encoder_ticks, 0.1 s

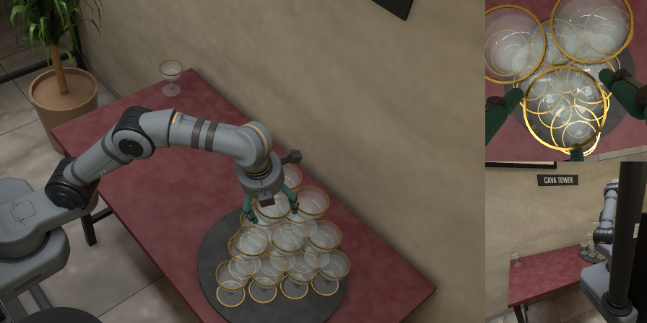R joints 8 45 31 59 -12 92 70, 569 -353 354, 34 -2 -94, 45 -88 18, 99. Torso joints 712. Base. Camera -74 -862 1416, 48 46 -75, 76 -65 8
2133,2558,2403,2720,1912,3090,2846,99,712,0,0,2048

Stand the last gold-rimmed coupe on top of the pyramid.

2170,2524,2379,2689,1881,3159,2830,98,712,0,0,2048
